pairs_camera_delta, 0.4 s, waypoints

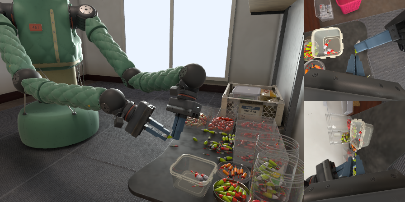R 42 108 661, 84 51 -16, -48 85 20, 10. L 78 115 680, -29 96 -7, -62 -13 77, 2. Camera 684, -1 -95 -30

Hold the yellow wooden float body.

R: position x=-1 y=-1 z=-1 rotation rx=-0.1 ry=+0.1 rz=+0.0 grip=-10 | L: position x=+15 y=+5 z=+12 rotation rx=+0.1 ry=-0.1 rz=-0.2 grip=-2
